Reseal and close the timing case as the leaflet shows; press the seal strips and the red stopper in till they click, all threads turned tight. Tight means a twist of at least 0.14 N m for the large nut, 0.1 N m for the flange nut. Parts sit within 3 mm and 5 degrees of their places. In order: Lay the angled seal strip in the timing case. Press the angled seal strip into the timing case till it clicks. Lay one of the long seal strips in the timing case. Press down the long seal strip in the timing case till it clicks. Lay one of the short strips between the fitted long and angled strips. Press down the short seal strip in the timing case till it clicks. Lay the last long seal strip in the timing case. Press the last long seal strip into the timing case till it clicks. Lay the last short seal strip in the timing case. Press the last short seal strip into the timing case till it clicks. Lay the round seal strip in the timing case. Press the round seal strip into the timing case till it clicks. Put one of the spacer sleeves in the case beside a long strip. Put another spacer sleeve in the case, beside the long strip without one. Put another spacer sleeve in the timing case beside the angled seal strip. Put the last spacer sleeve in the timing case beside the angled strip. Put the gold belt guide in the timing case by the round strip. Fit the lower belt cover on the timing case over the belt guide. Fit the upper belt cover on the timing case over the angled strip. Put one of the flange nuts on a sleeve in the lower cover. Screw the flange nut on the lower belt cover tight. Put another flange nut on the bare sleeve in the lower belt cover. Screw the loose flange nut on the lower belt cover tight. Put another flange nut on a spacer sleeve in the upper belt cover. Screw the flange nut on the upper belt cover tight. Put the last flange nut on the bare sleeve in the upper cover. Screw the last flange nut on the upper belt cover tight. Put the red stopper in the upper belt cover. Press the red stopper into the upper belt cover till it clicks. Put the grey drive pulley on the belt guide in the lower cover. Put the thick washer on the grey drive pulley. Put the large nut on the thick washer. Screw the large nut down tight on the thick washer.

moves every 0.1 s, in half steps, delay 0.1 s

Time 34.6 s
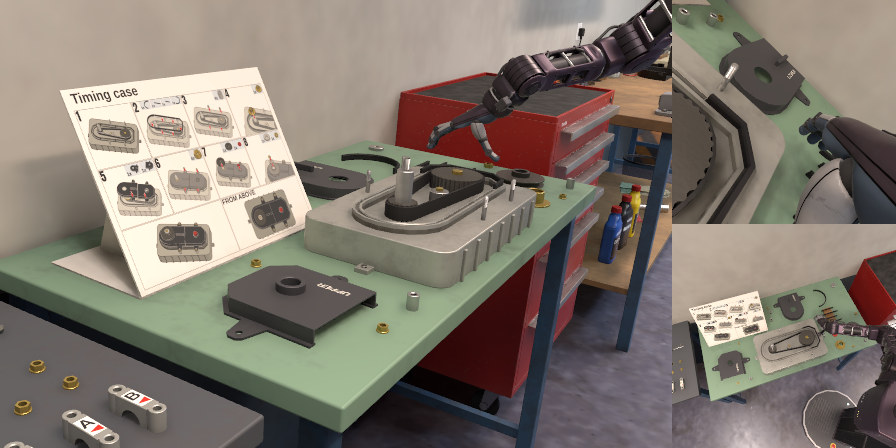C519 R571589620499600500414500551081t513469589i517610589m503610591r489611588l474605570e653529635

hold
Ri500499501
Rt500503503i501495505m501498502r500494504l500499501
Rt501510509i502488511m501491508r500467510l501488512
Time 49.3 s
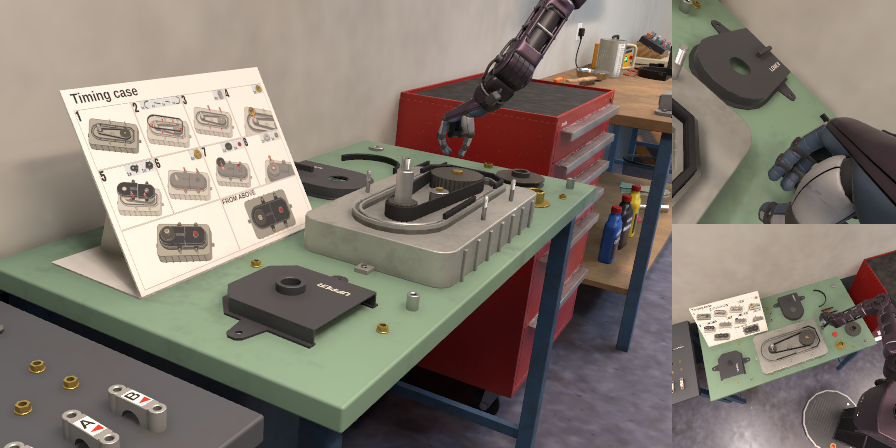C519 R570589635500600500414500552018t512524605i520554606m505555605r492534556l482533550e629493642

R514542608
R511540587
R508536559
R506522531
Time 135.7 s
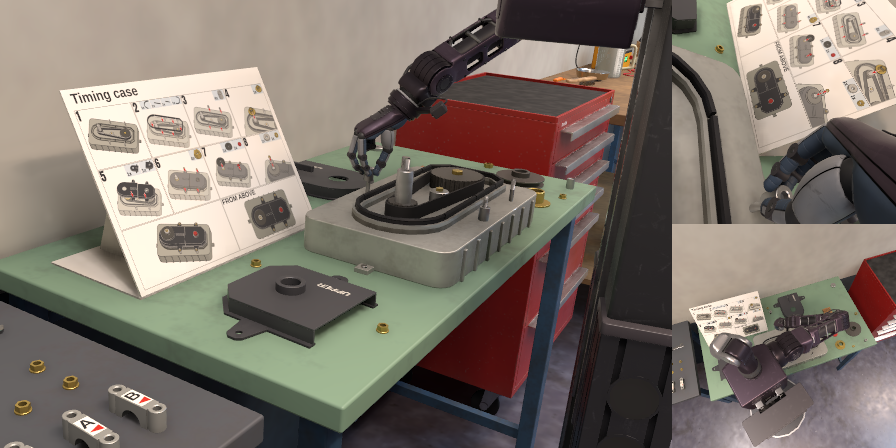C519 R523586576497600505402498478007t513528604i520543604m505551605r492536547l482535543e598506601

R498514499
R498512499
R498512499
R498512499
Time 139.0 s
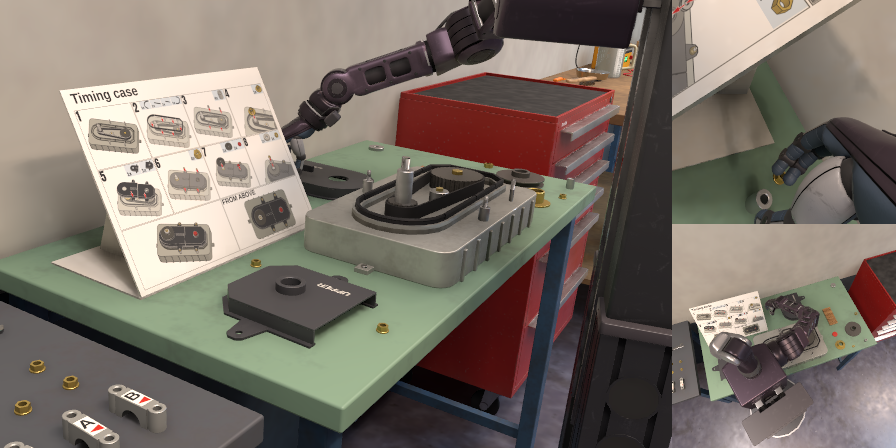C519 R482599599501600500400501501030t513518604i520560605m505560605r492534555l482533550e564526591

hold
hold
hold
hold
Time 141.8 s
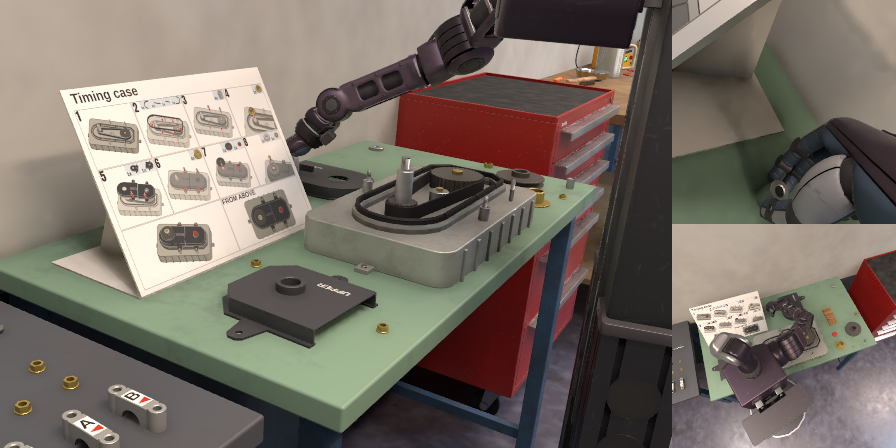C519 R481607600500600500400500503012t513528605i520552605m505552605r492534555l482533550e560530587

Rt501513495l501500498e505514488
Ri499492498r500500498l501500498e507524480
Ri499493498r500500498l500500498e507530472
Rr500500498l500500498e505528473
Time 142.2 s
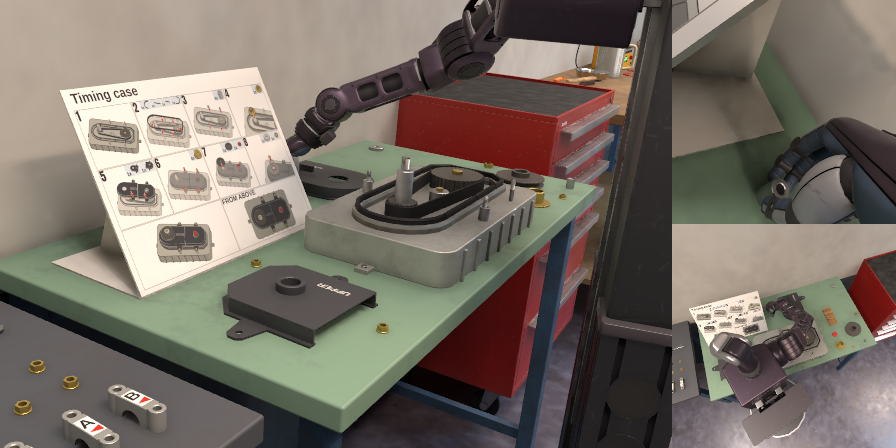C519 R481607600500600499400500503010t513529604i520551605m505551605r492534552l483533547e561532585

Re503528471
Rr500500498l500500498e500528472
hold
hold
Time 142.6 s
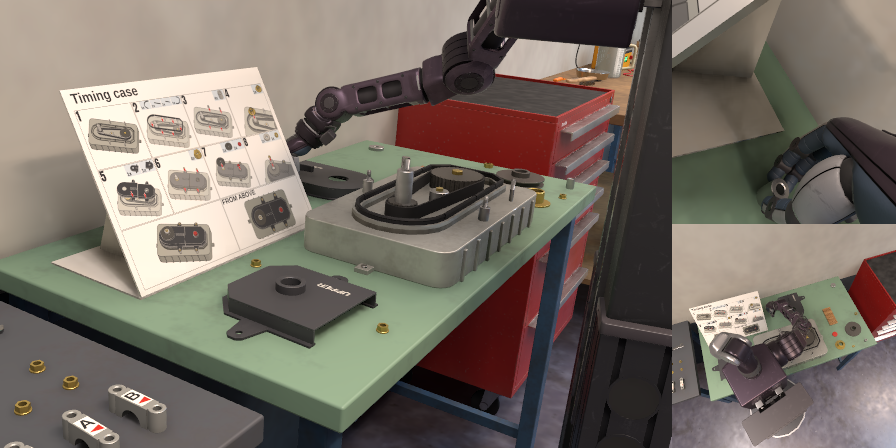C519 R481607600500600499400500503010t513529604i520551605m505551605r492534549l482533545e562537580

R500498500r499501498l500501499
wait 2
R503496497
R517478498501498498500
R537460502500496500500r500501499l500501499
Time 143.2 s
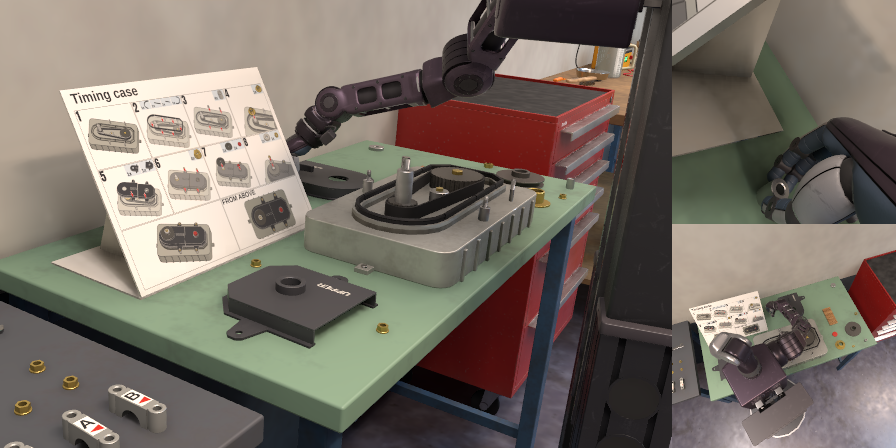C519 R481607600500600500400500502010t513529604i520551605m505551605r491535548l482534544e562538579

R568444509500492500500
R592442511500488500500
R605442512500486500500
R609444510500486500500
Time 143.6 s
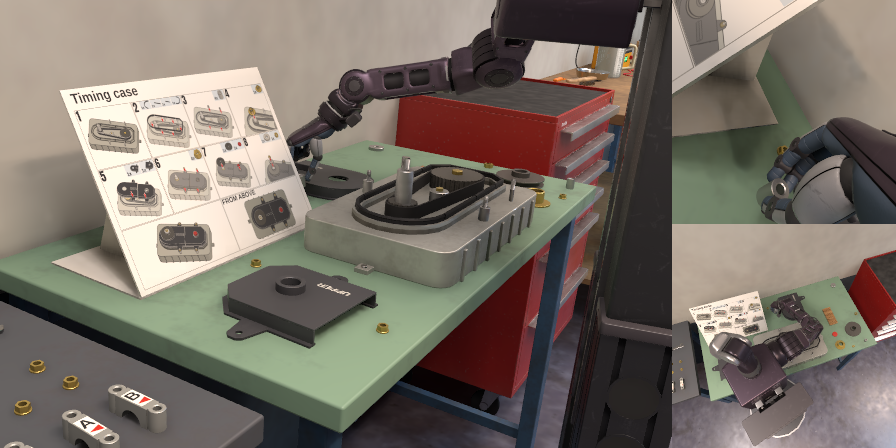C519 R494597602500600500400500497010t513529604i520551605m505551605r491536547l482535543e575534586

R609444510498486499500
R610446511498486499500e599418538
R611448514498486499500
R612452513500486500500
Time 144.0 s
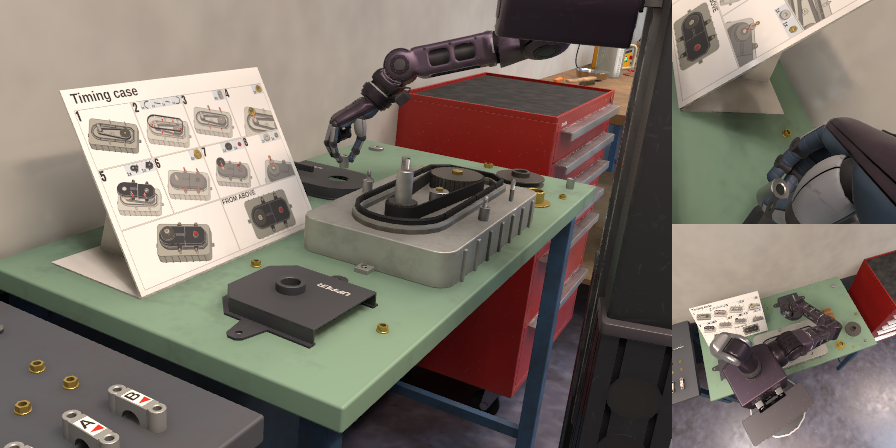C519 R515587604500600500401500488010t513529604i520551605m505551605r491536547l482535543e595521594

R609456513500486500500e581408513
R603464510500488500500
R588480510498490499500
R566494508498492499500
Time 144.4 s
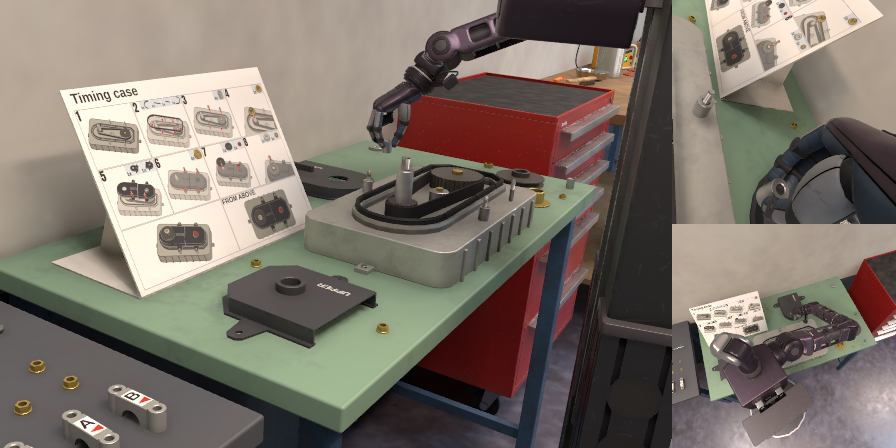C519 R535579606500600500402500480010t513529604i520551605m505551605r491536547l482535543e611505596

R536502507
R513502503
hold
hold
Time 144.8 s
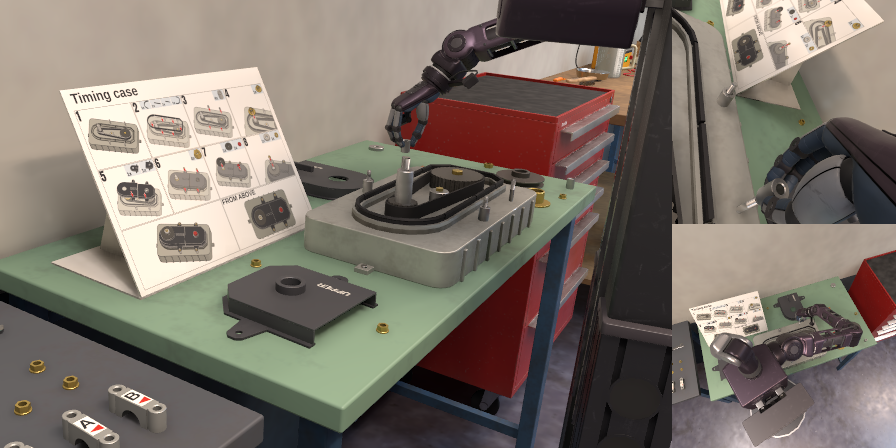C519 R541579608500600499403500477010t513529604i520551605m505551605r491536547l482535543e617505593

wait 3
R497500497
R496500499
hold
R498500499
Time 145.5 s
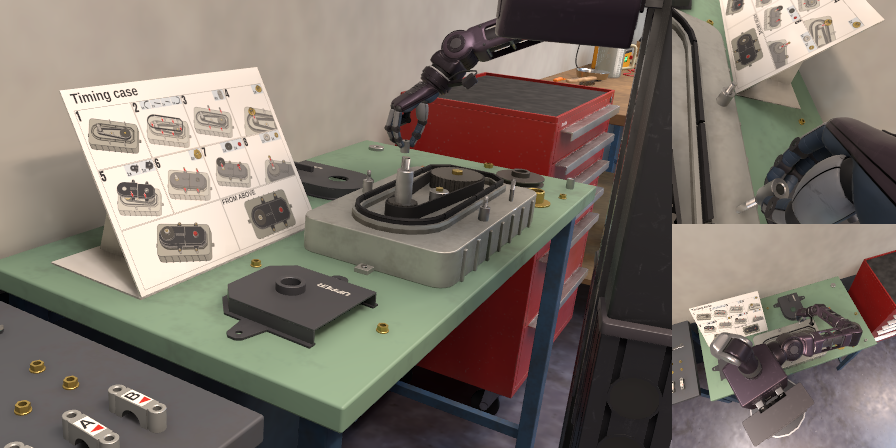C519 R541579608500600499403500477010t513529604i520551605m505551605r491536547l482535543e617505593

hold
hold
R500500497500500503500t500512496i498492497
R501504496502500507500
R502508494504500508500
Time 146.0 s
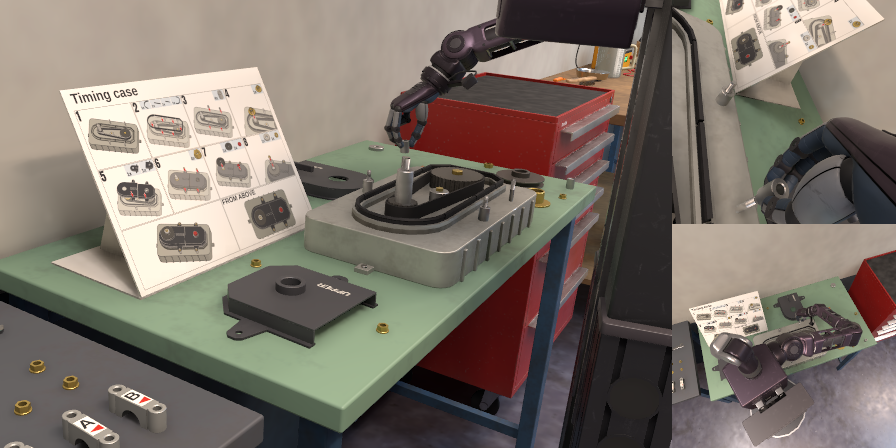C519 R541579608500600499403500477010t513529604i520551605m505551605r491536547l482535543e617505593

R502512494
R500512497
R498512499
R498512499
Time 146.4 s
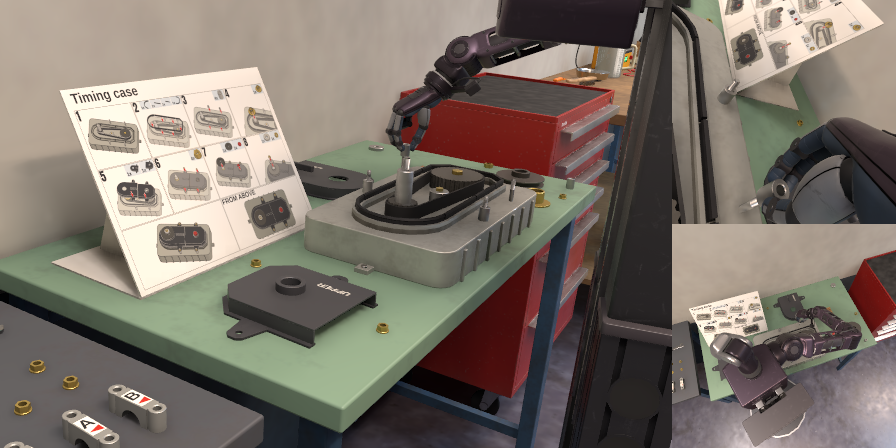C519 R541581607496600501403496477010t513529604i520551605m505551605r491536547l482535543e619508591

R498512499
R500512497
R500512497
R498512499
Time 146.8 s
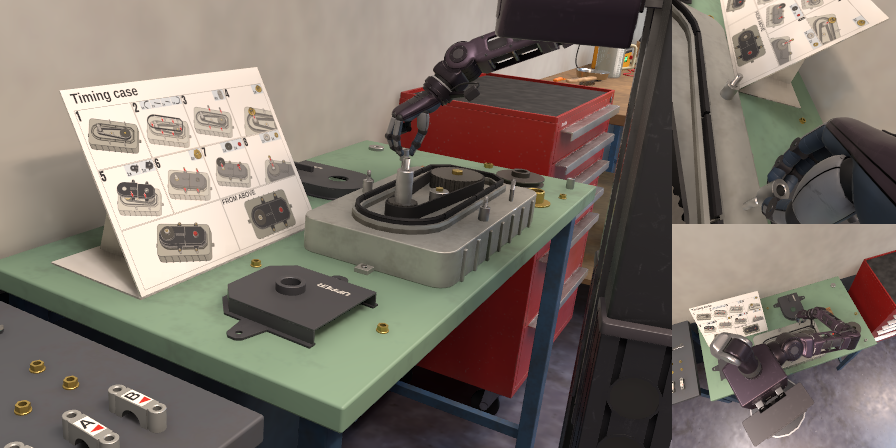C519 R541584607496600501403496477010t513529604i520551605m505551605r491536547l482535543e618510590

R498512499
R498512499
R500510497
R500510497
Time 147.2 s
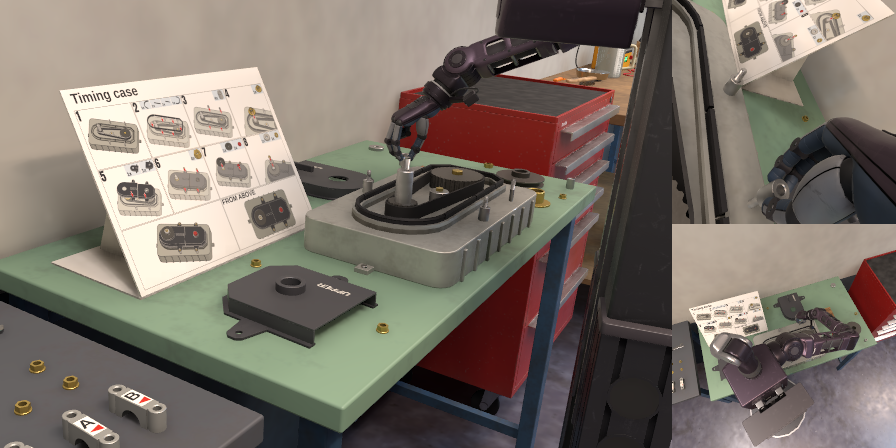C519 R541586608496600501403496477010t512529604i520551605m505551605r491536547l482535543e617511590

R500512497
R498512499
R498512499
R498512499
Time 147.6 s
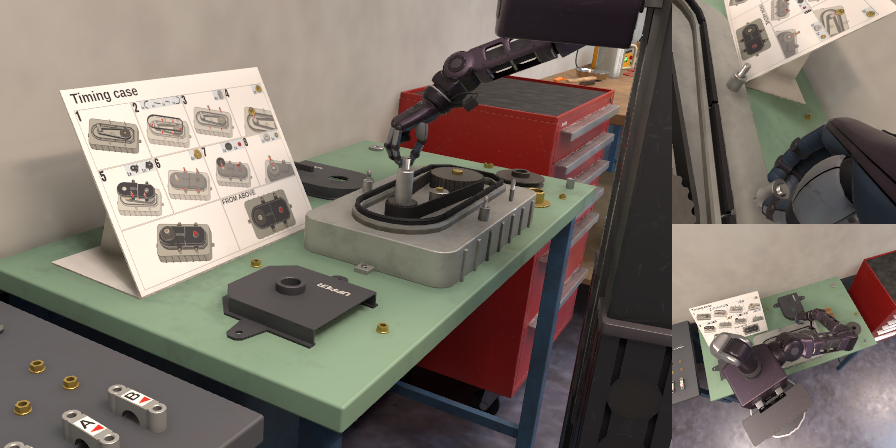C519 R541589607496600501403496477010t512529604i520551605m505551605r491536547l482535543e617513589

R500512497
R500512497
R500512497
R498510499
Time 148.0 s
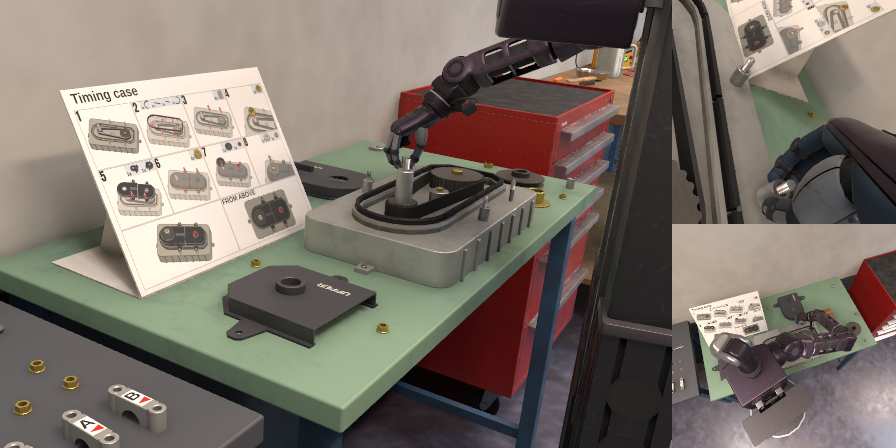C519 R541591607496600501403496477010t512529604i520551605m505551605r491536547l482535543e616515589

hold
hold
hold
Rt501506498i499496499m500496499
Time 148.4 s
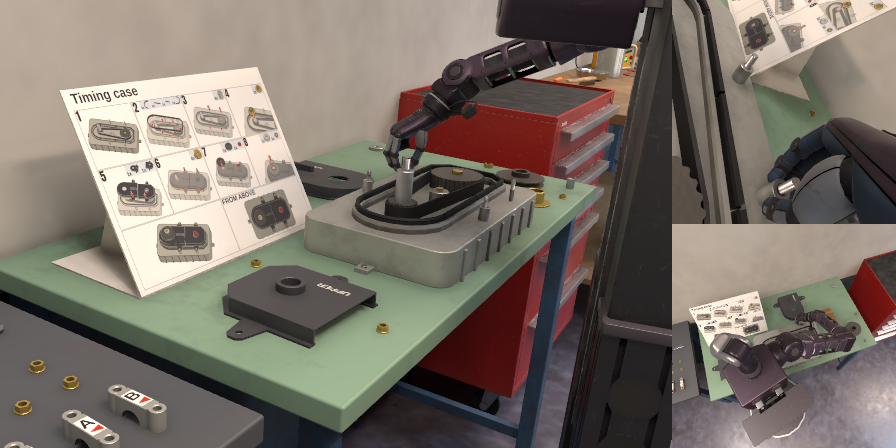C519 R541592607496600501403496477010t512529604i520551605m505551605r491536547l482535543e616516588

R498498499t500501500i500500501m500499500e499494504
R500474500t500498500i500502500m500502500e507476511
R502446501500502500500t500496500i500504500m500504500e516454516
R505414507500506500500t500493500i500506499m500506499r500500501l500500501e528438513
R516406516498512499500i500506500m500505500r500499505l501498502e538456495
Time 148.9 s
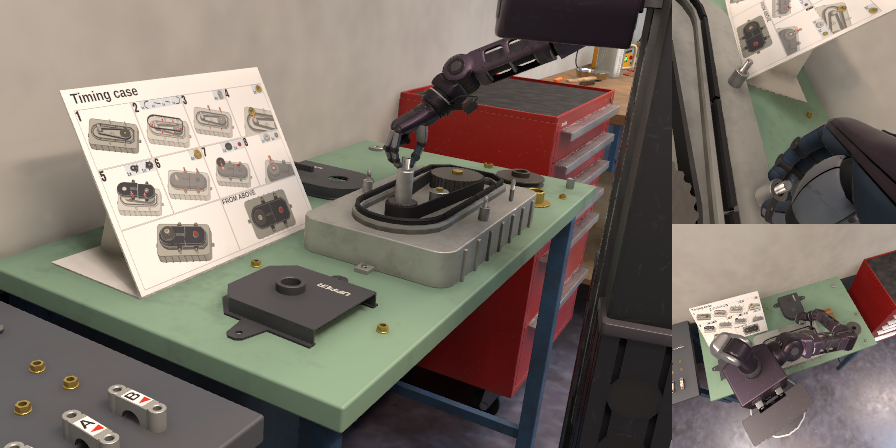C519 R541588608496600501403496477015t512526604i520554605m505554605r491536547l482535543e617512590

R534440534500514497500i500503500r500499504l501498504e539500472
R551486548500514497500l500499503e527532465
R548524545500512497500r500498503
R533536533498510499500r500498503l500500503
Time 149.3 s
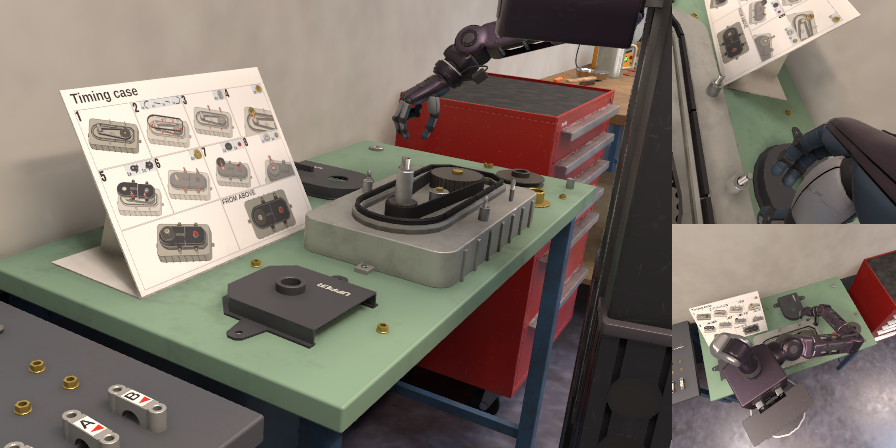C519 R547577613497600501401497485026t512521604i520559605m505559605r492535551l482533546e623509587

R516528516
Rr500500502
Rl500500501
Rr500501501
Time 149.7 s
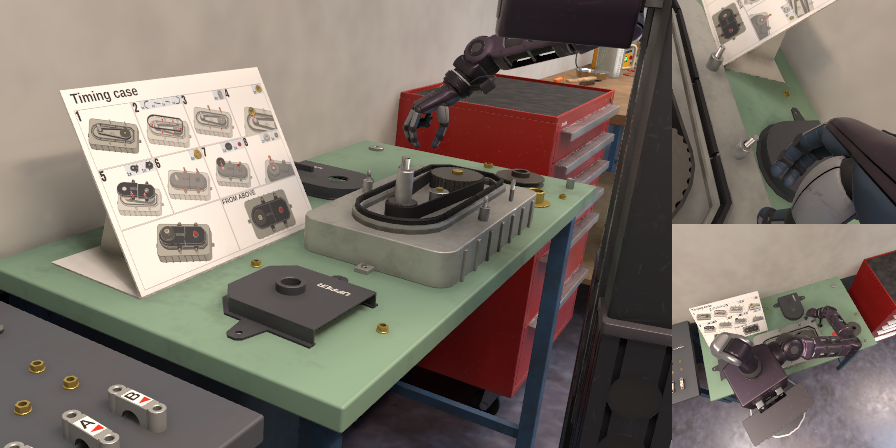C519 R552582618498600500401498489026t512520604i520559605m505559605r492533554l482533549e623513585

Rr500501501
Rl501500501 B498498500
B492494500
B484487500
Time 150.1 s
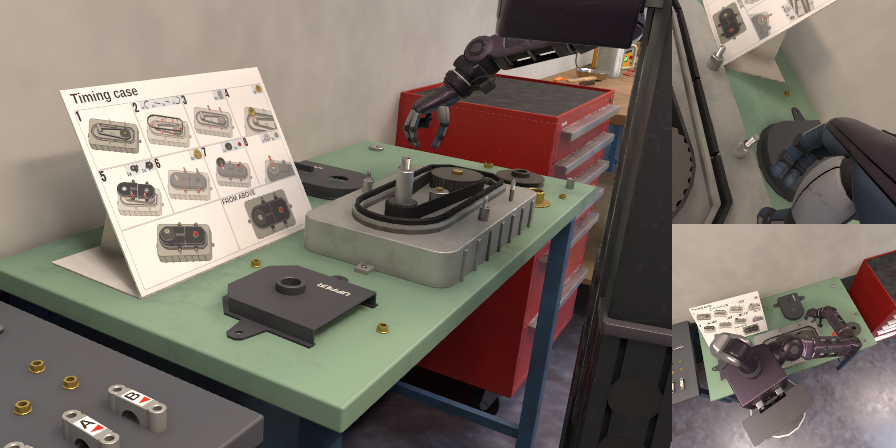C519 R552581618498600500401498489026t512520604i520559605m505559605r492534556l482533550e624512585

B475479501
B467471501
R506500499 B459465501
B454461501
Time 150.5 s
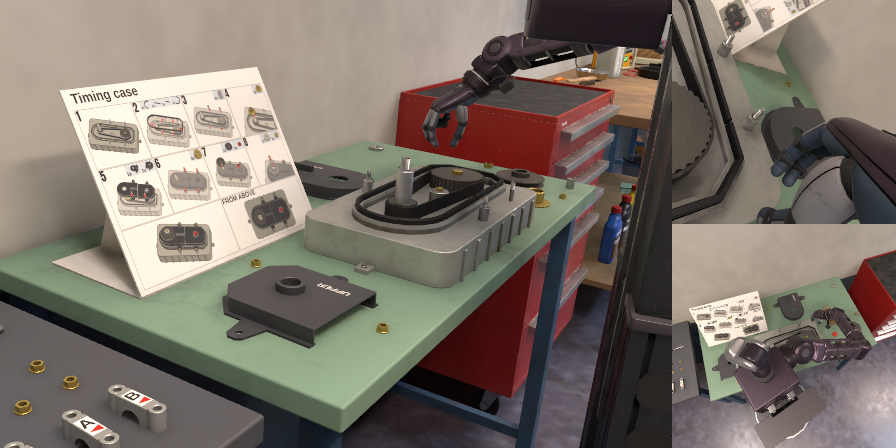C519 R565581624498600500401498489026t512520604i520559605m505559605r492534556l482533550e634513590

B450458501
B447455501
B445454501
B446455502
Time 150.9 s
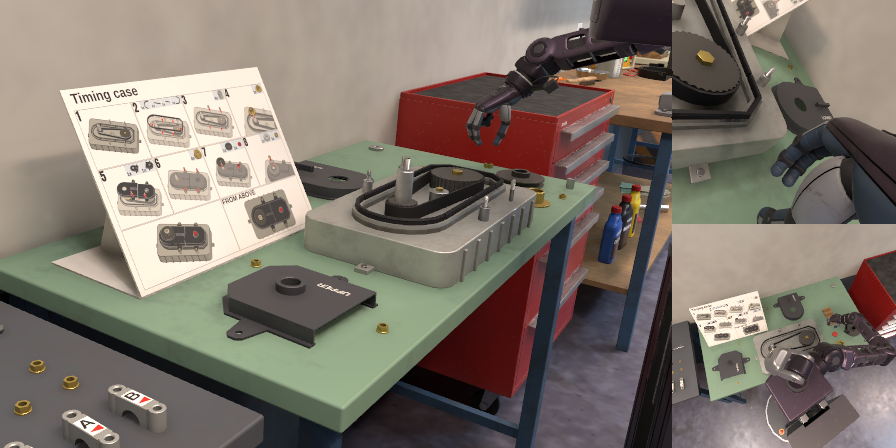C519 R589582635498600500401498489026t512520604i520559605m505559605r492534556l482533550e658513600

B448456502
B452459501
B456462501
B462468501
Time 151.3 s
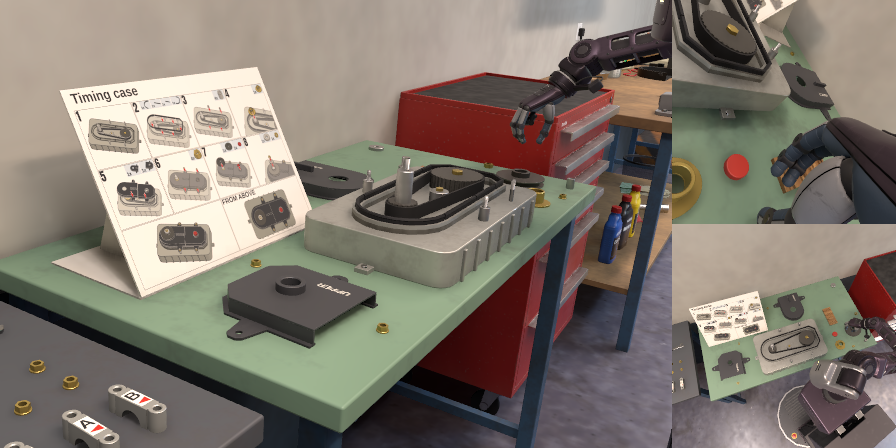C519 R614582646498600500401498488026t512520604i520559605m505559605r492534556l482533550e683512612

B469474501
B477481500
B486488500
hold
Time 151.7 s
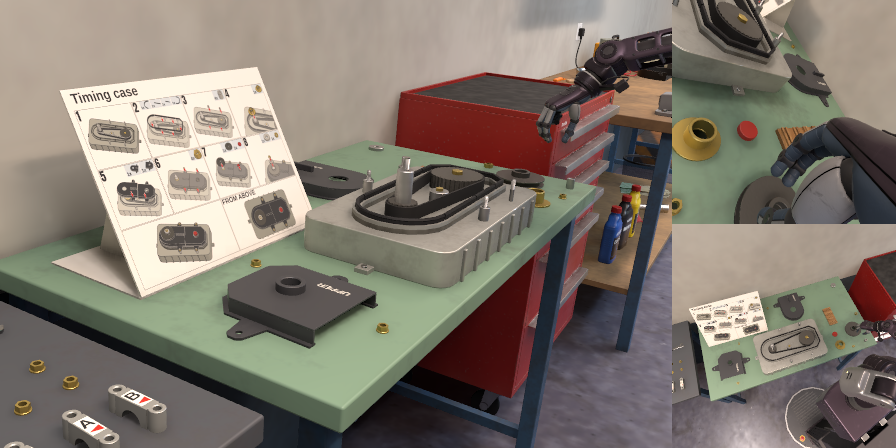C519 R628582652497600500401497488026t512520604i520559605m505559605r492534556l482533550e699512619

hold
hold
hold
hold
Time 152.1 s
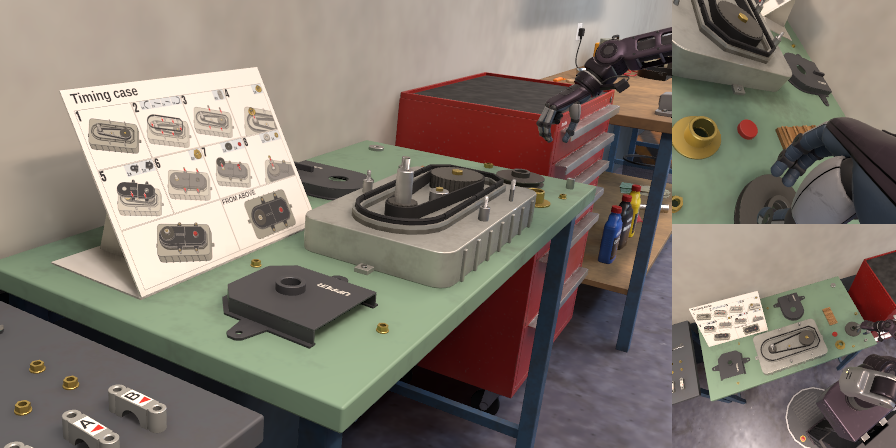C519 R628581652498600500401498488026t512520604i520559605m505559605r492534556l482533550e700512620

hold
hold
hold
R498500499t500498500i500502500m500502500
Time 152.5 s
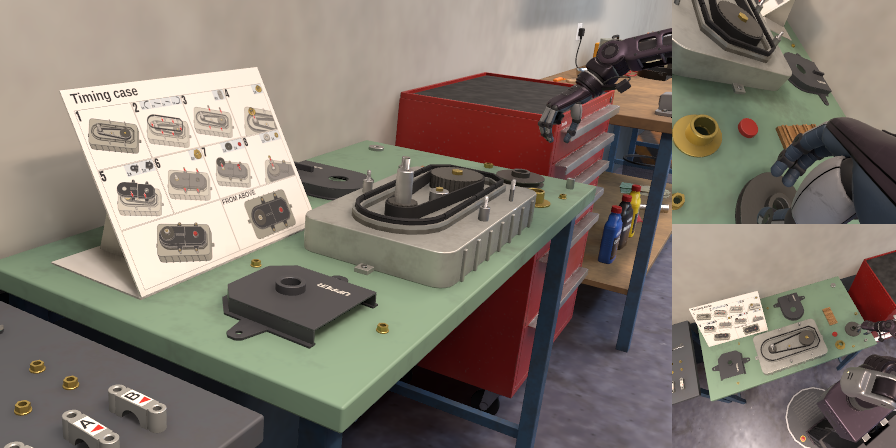C519 R629582652498600500401498488026t512520604i520559605m505559605r492534556l482533550e700513620

R511510506500504500500
R524524515500506500500
R538544524500510497500
R545558527500512497500
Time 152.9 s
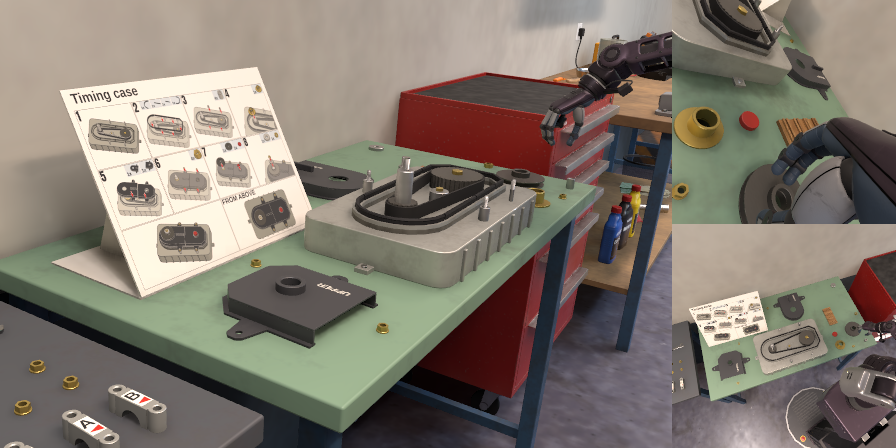C519 R631584654498600500400498491030t512519604i520560605m505560605r492534556l482533550e701514619

R546566526500514497500
R543564523500514497500
R531552516500512497500
R522540511501508498500
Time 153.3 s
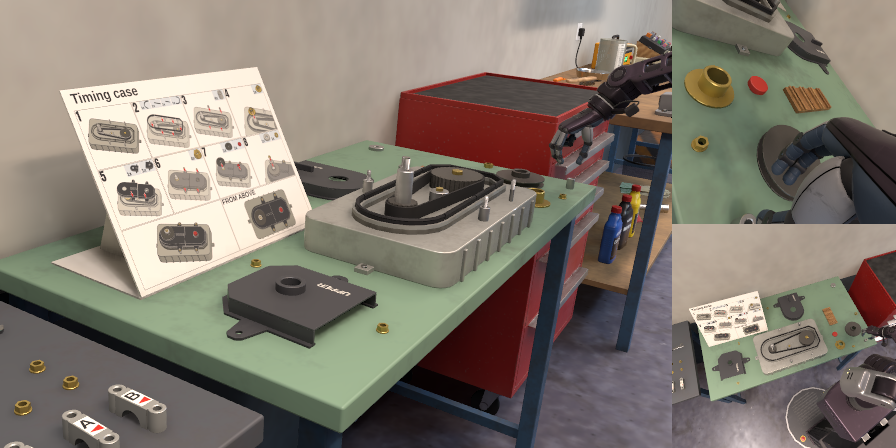C519 R640596659499600499400499499030t512519604i520561605m505561605r492534556l482533550e699520616

R509522505501504498500
hold
hold
R498498499
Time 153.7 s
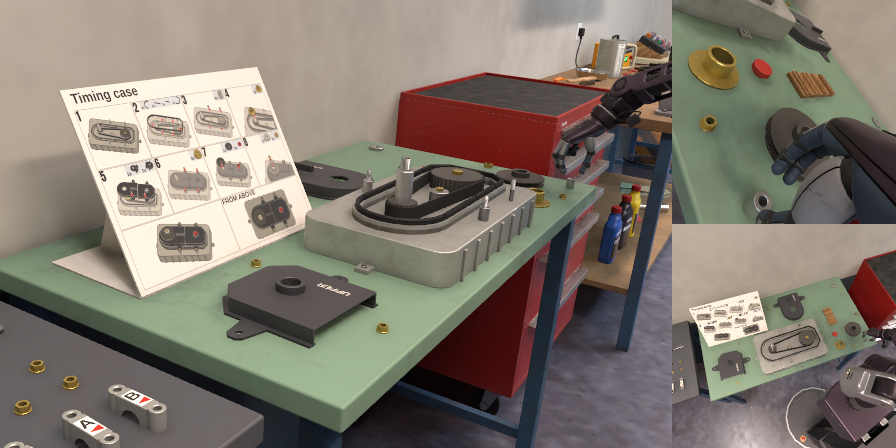C519 R642600660500600500400500502030t512519604i520561605m505561605r492534556l482533550e697524614

hold
R498508499
R500522500
R501532498
R498530499
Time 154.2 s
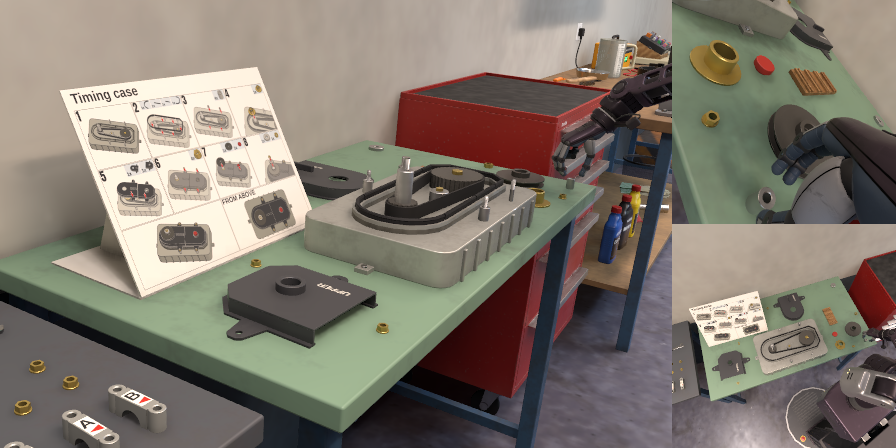C519 R643603661500600500400500502030t512519604i520561605m505561605r492534556l482533550e696525614

R497520497501500498500
hold
R500502497
hold
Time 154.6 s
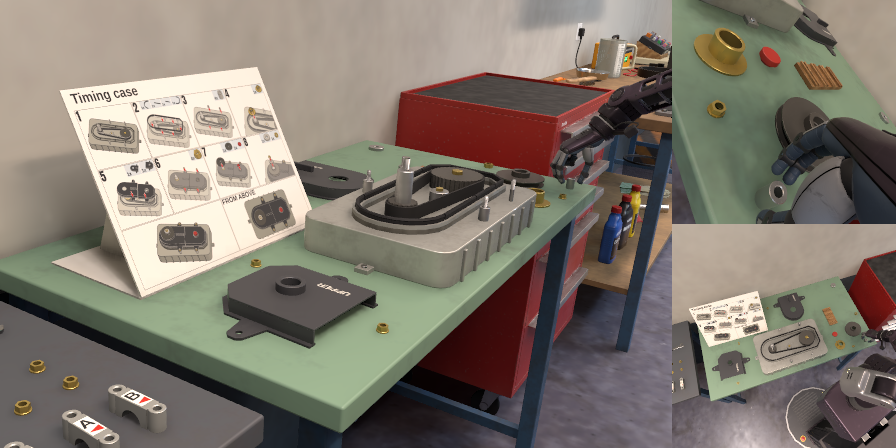C519 R642607661500600500400500502030t512519604i520561605m505561605r492534556l482533550e693528614

hold
Rt501505500i500496500m500496500
R498500499
Ri500496500m500496500
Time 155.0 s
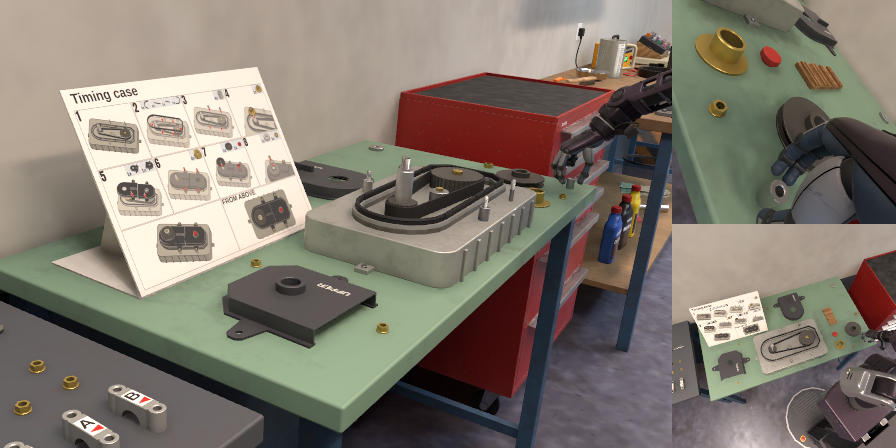C519 R643607660500600500400500502025t512521604i520559605m505558605r492534556l482533550e693528613

Rt500503500i500496500m500496500
Rt500503500i500496500m500496500
Ri500496500m500496500
Rt500503500i500496500m500495500
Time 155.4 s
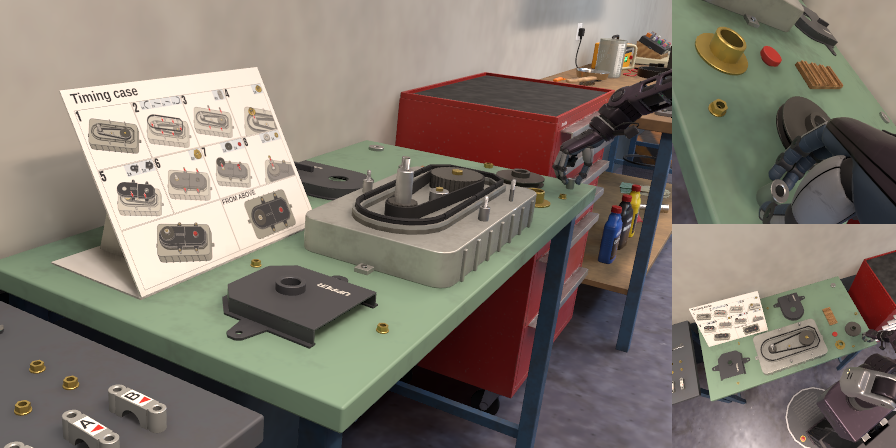C519 R643607661500600500400500502016t513525604i520554605m505553605r492534556l482533550e693528613

Rt500503500i500496500m500495500
Rt500499500i500495500m500497500
Rt500503499i500499499m500499499
Rt501510497i499498499m500497498r500500498l500500498
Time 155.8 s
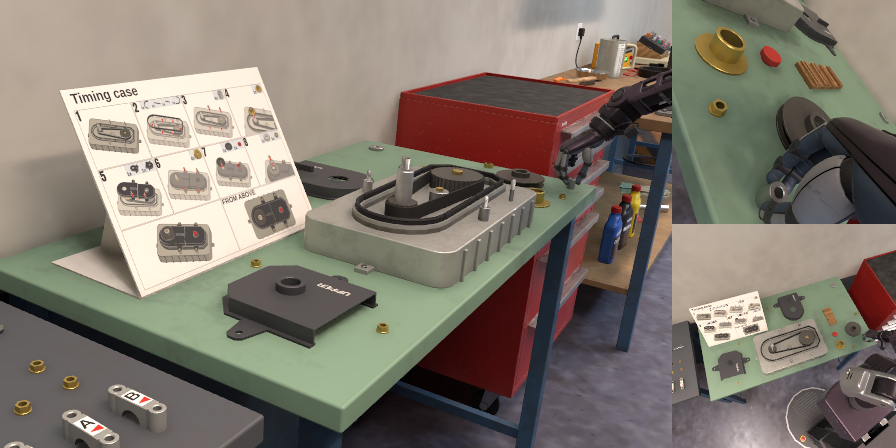C519 R643607660500600500400500502013t513524605i520550606m505550606r492534556l482533550e693528613

R492490491500498500500t501516495i499496498m500495497
R482474475500494500500i499494498m499494497r500500497
R467460452500486500500i499493498m499493497l501500498e531470503
R452456426500480500500r500500498e532464506
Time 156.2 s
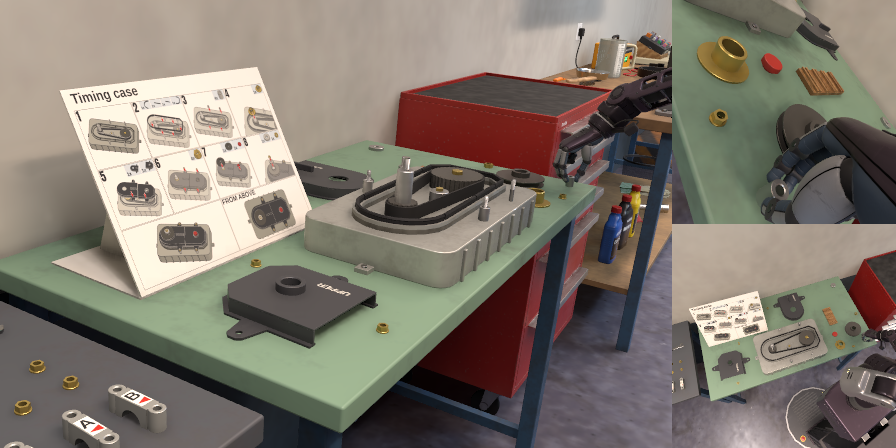C519 R641604658501600500400501500010t513528604i520550605m505550605r492534553l482533548e694527613

R439458408500474500500r500500498l501500498e525466508
R433460400500474500500r500500498l500500498e514472512
R433462400500472500500e504476517
R433462400499474502500r500500498l500500498
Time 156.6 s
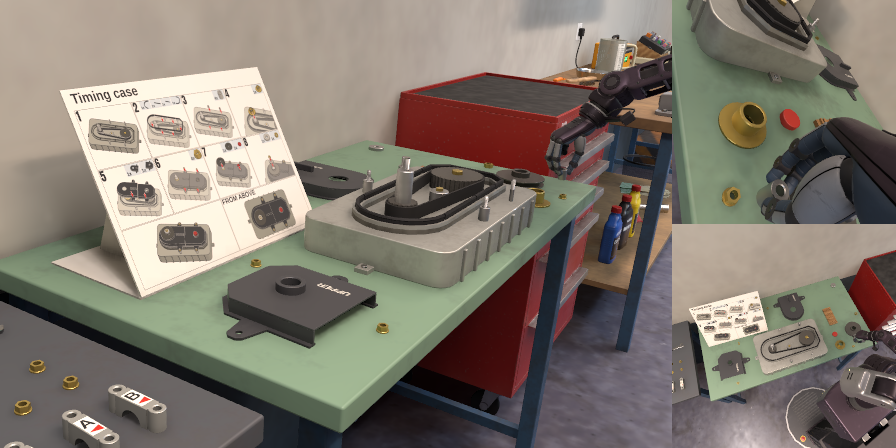C519 R630596642501600501401501484010t513528604i520550605m505550605r492534551l483533546e700520615

R433464400499472502500
R431464398499472502500
R431466398500472500500r500501498l500501499
R432466397498474499500
